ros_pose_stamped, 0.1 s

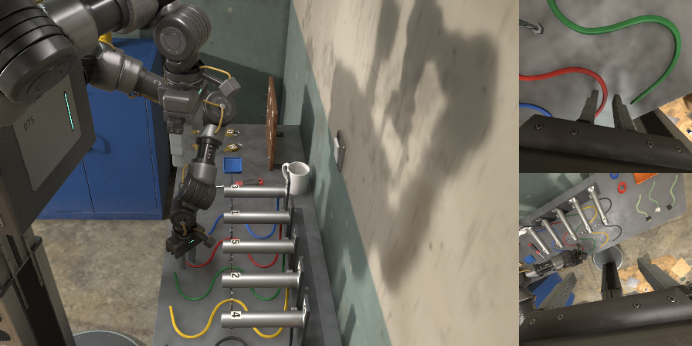R 452 -65 622, 0 0 -100, 0 -100 0, 110. L 358 161 12, 0 -1 -100, -54 -84 0, 26. Camera 677 -771 1133, -10 78 -62, 98 17 5
right_pose: {position: {x: 0.4521, y: -0.0650, z: 0.6216}, orientation: {x: -1.000, y: 0.000, z: -0.001, w: 0.001}}
right_gripper: {position: 0.1100}
left_pose: {position: {x: 0.3580, y: 0.1610, z: 0.0121}, orientation: {x: 0.959, y: -0.283, z: 0.003, w: 0.002}}
left_gripper: {position: 0.0260}

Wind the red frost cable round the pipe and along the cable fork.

right_pose: {position: {x: 0.4527, y: -0.0649, z: 0.6213}, orientation: {x: -1.000, y: 0.001, z: 0.000, w: 0.001}}
left_pose: {position: {x: 0.3582, y: 0.1620, z: 0.0130}, orientation: {x: 0.959, y: -0.283, z: 0.003, w: 0.002}}
left_gripper: {position: 0.0000}
